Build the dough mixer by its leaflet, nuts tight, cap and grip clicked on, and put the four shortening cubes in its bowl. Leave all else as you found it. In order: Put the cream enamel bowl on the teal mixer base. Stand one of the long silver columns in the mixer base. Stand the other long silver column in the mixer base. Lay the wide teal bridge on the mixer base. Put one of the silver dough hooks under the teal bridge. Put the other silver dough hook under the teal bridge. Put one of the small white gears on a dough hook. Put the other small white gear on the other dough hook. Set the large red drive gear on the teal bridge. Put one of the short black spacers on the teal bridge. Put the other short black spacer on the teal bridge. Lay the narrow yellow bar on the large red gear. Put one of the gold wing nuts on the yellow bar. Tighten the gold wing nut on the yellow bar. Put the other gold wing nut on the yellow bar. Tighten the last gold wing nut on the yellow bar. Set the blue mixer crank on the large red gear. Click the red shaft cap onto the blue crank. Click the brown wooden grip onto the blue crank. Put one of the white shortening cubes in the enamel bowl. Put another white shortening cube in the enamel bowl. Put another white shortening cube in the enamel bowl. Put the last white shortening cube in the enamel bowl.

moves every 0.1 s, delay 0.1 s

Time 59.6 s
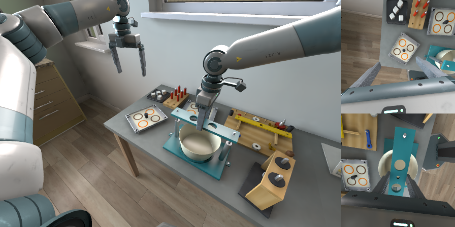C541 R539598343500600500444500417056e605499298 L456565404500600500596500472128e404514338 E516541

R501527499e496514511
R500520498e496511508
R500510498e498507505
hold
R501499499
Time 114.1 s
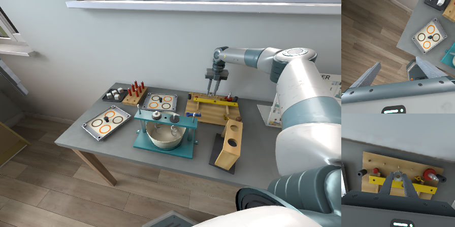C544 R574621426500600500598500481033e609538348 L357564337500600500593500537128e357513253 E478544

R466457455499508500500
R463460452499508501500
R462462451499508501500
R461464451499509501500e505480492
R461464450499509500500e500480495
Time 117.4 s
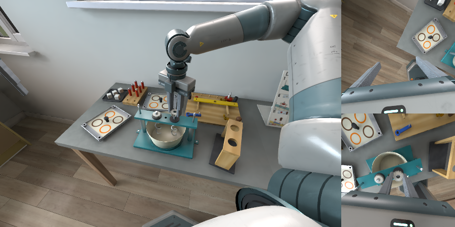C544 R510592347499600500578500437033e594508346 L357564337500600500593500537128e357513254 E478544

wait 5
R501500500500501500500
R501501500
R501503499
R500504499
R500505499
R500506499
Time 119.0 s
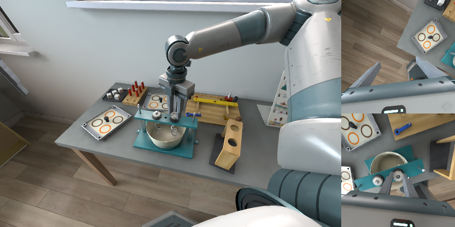C544 R510596347499600500577500436033e593510347 L357564337500600500593500537128e357513254 E478544

R501505499
R501506499
R500506499
R500506499
R500504499
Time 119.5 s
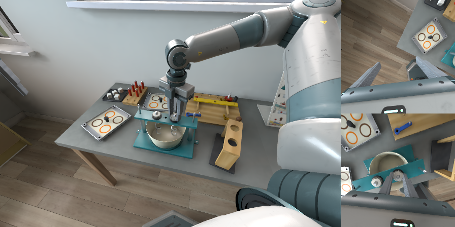C544 R510599347500600500577500436033e593511348 L357564337500600500593500537128e357513254 E478544

hold
hold
hold
R501499499500500500514
hold
hold
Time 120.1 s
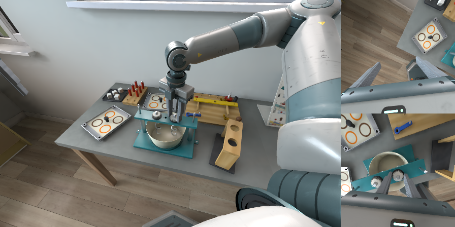C544 R510599347500600500577500436047e593512348 L357564337500600500593500537128e357513254 E478544

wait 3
R501494500e498496499
R501486500e500490496
R505475503501499500500e504488493
R511467507501498499500e511488491
R523466517501497499500e522493488
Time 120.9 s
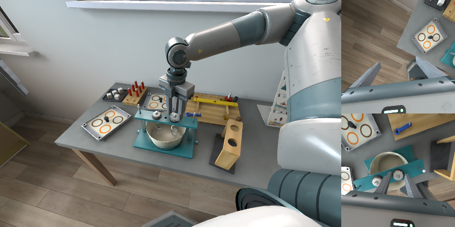C544 R511594348500600500578500437047e595508346 L357564337500600500593500537128e357513254 E478544

R535469527502496499500
R546478535502495498500
R552485540502495498500
R555493543502495498500e538516486
R555498543502495498485e536517486
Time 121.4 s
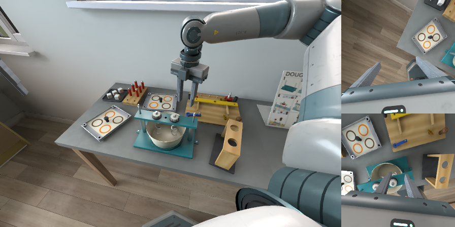C544 R526584360501600502581500442047e610511340 L357564337500600500593500537128e357513254 E478544

R555502543503495498500e532518487
R555505543503495498500e529519488
R555508543503495498500e526519489
R555510543503495498500e523519490
R555512543503495498500e520518491
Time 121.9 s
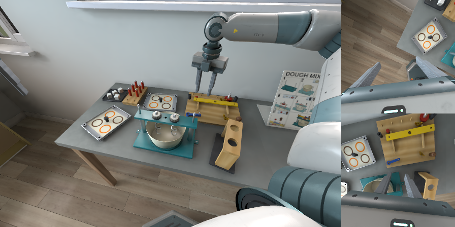C544 R549586379503600505585500448047e623519334 L357564337500600500593500537128e357513254 E478544

R554513543503495498500e516517493
R553514543503494498500e513515494
R553514543503494498500
R553515542504495498500
R553515542504495498500
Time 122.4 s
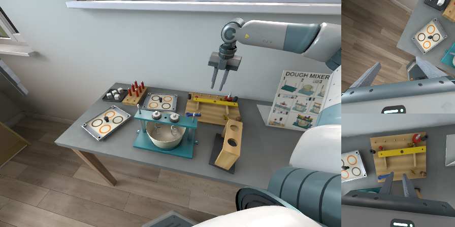C544 R571592397504600508589500455032e630526330 L357564337500600500593500537128e357513254 E478544

R553515542504495498500
R553516542503495498500
R552517542503495498500e496508506
R551519542503495498500e493508508
R547524539504495499500e492509510
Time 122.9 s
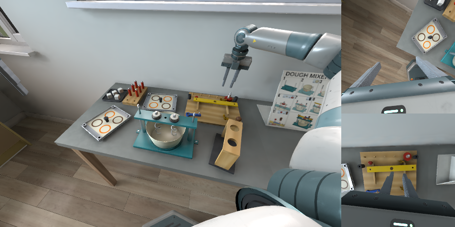C544 R594599414505599512592500462032e631531331 L357564337500600500593500537128e356513254 E478544

R541529535504495499500
R530534525503496499500
R518535516503497499500
R508530508502498499500
R502521503
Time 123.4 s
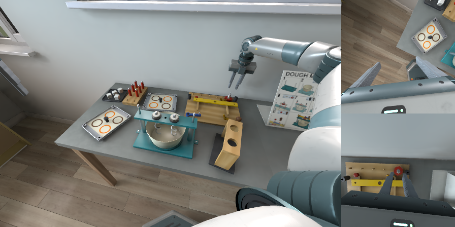C544 R608612426505599515595500467032e629537334 L357564337500600500593500537128e356513253 E478544

R500511500
hold
hold
hold
hold
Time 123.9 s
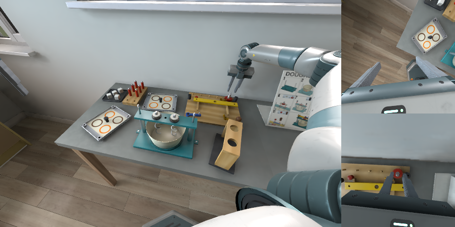C544 R608617427505599516595500468032e629538334 L357564337500600500593500537128e356513253 E478544

hold
R498498498
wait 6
R499502499
R500508499
R500516498
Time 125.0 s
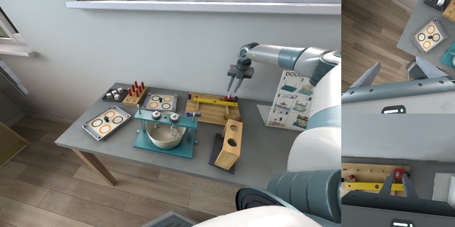C544 R608617427505599516595500468032e629538334 L357564337500600500593500537128e356513254 E478544

R500522498
R500525498
R500524499501500500500
R500519499
R500512499
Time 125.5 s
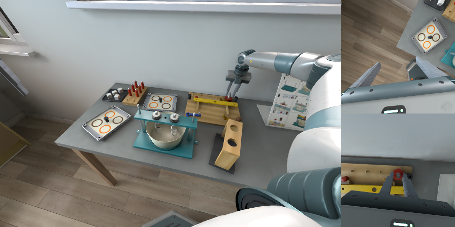C544 R608627426506598516595500468032e628542335 L357564337500600500593500537128e356513253 E478544

R500506498
hold
hold
hold
R499499499500500500475
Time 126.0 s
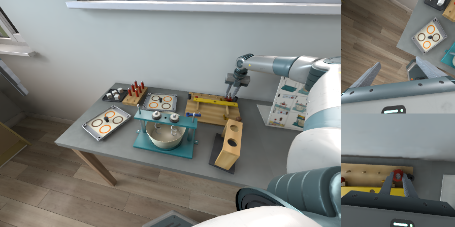C544 R608630426505598517595500468032e628543335 L357564337500600500593500537128e356513254 E478544

hold
hold
R500498499
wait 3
R499492499
R499484498
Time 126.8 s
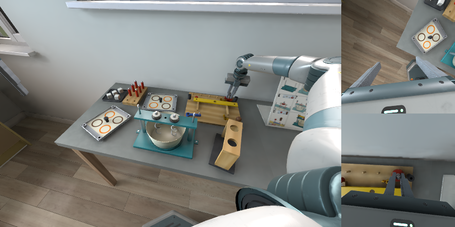C544 R608630426505598517595500468016e628542335 L357564337500600500593500537128e356513253 E478544

R498470498e499487499
R495459495
R485452488
R474451479
R462455472
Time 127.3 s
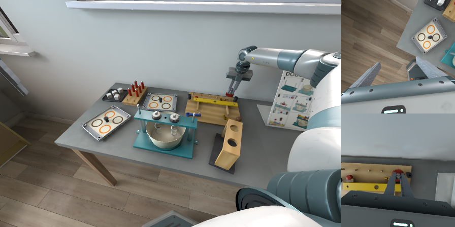C544 R605616424505598517595500468016e630536332 L357564337500600500593500537128e356513253 E478544

R454461466
R450466463e500486497
R447470461e498484498
R446472460
R445473459
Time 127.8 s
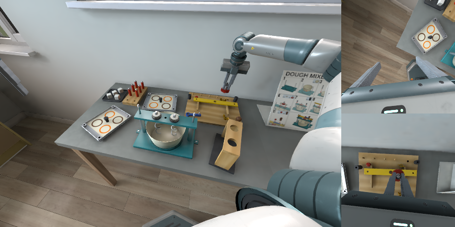C544 R586601411506598518595500468016e632530330 L357564337500600500593500537128e357513254 E478544

R445474459499499500500
R445474459e485482508
R445476459e481479510
R444476459e479478511
R444477458e475477513
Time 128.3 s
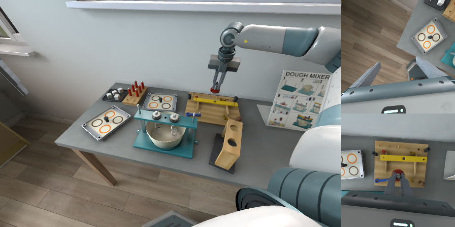C544 R564591395506598517595500469016e627523332 L357564337500600500593500537128e357513254 E478544

R444478459e471476514
R444479459e468475514
R444481459e464475515
R444482458e462475515
R444484458e458475515
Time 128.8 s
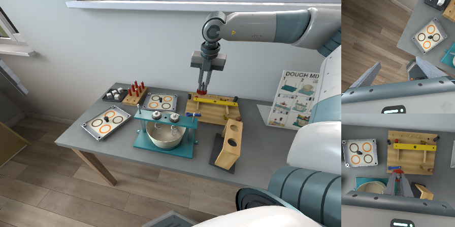C544 R540582378506598517595499469016e614512337 L357564337500600500593500537128e357513254 E478544

R444487458e455475514
R443490457e451475513
R442495457e447477513
R443500458e444480513
R447508460e444486513
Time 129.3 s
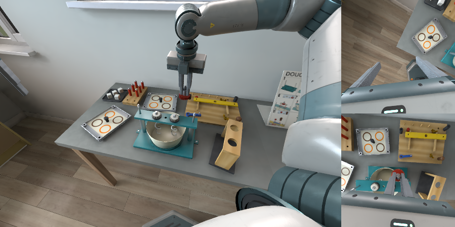C544 R516578361506598517595499469016e594501343 L357564337500600500593500537128e357513254 E478544

R453517464e448493513
R466526473e458502512
R478531483
R490528492
R497521496
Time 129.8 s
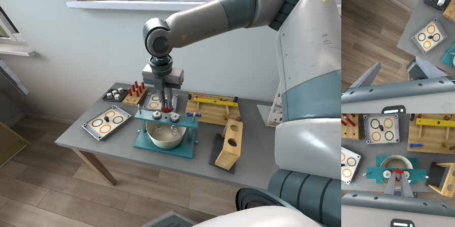C544 R500587350506598517595499469016e578501348 L357564337500600500593500537128e357513254 E478544

R501512498
hold
hold
hold
hold
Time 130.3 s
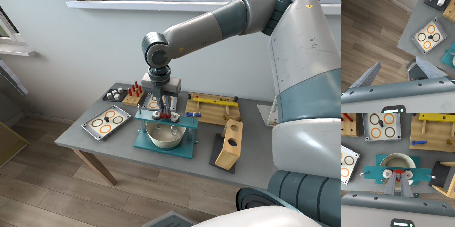C544 R500591349506598517595500469016e577503349 L357564337500600500593500537128e357513254 E478544

hold
hold
R502500500
hold
R502500500
R502499500
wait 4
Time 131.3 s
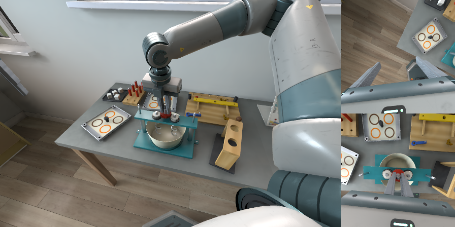C544 R500592350506598517595500469016e578503349 L357564337500600500593500537128e357513254 E478544

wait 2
R501499499500499500500
R500500499500498500500
R500502499500497500500
R500504499
R501505499
R501506499
R501506499
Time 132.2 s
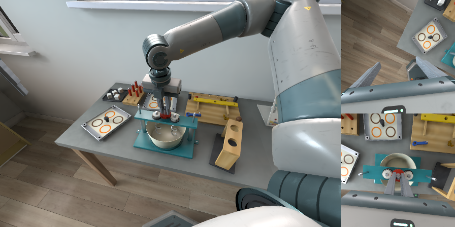C544 R500593350506598517596499472016e578504349 L357564337500600500593500537128e357513254 E478544

R501506499
R501505499
hold
hold
hold
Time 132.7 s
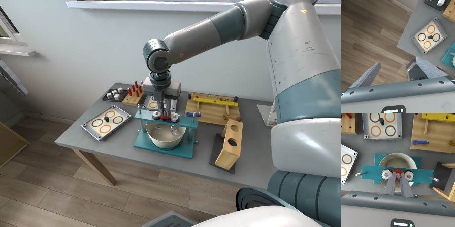C544 R500595350505598517596500472016e577506350 L357564337500600500593500537128e357513254 E478544

R501500500500500500514
hold
hold
hold
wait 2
R501493499
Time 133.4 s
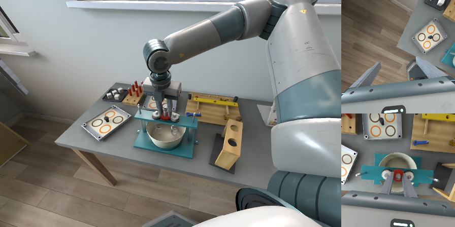C544 R500595350506598517596499472030e577506350 L357564337500600500593500537128e357513254 E478544

R501485499
R501471499e504485492
R502460500500501500500
R504456505500506501500
R508459512499511501500
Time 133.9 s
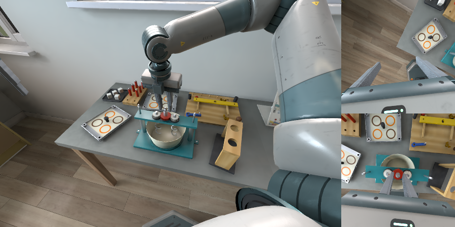C544 R500584350505598517595500470030e580500347 L357564337500600500593500537128e357513254 E478544

R515468526498517501500
R522478539498520501500e517500496
R527490549497523501500e518507499
R530500554498523501508e517512502
R530508555498524502500e514517505
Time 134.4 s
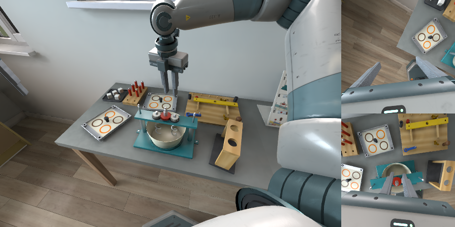C544 R508576366508599511583500444032e587500345 L357564337500600500593500537128e357513254 E478544

R529514555499524502500e511519507
R528520554499524502500e508521508
R528524552499524502500e504522509
R527527551499524502500
R526529551499524502500
